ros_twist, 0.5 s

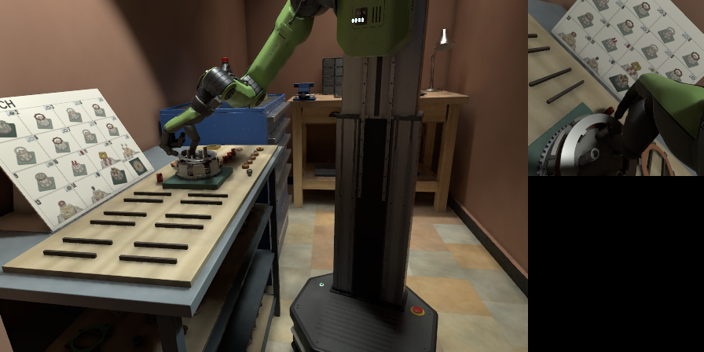R 402 -425 902, 1 -11 -99, 52 -85 10, 1, tips 18 34 107, 19 56 108, 7 43 69, -10 41 62. Base. Camera 1051 202 1121, -83 -47 -31, -48 88 -5

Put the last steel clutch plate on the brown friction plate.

twist: {linear: {x: -0.001, y: 0.002, z: -0.022}, angular: {x: 0.02, y: 0.00, z: 0.00}}
gripper: {position: 0.000}
thumb: {thumb_x: 0.000, thumb_y: 0.000, thumb_z: 0.000}
index: {index_x: 0.000, index_y: 0.000, index_z: 0.000}
middle: {middle_x: 0.000, middle_y: 0.000, middle_z: 0.000}
ring: {ring_x: 0.000, ring_y: 0.000, ring_z: 0.000}
cmd_vel: {linear: {x: 0.000, y: 0.000}, angular: {z: 0.000}}
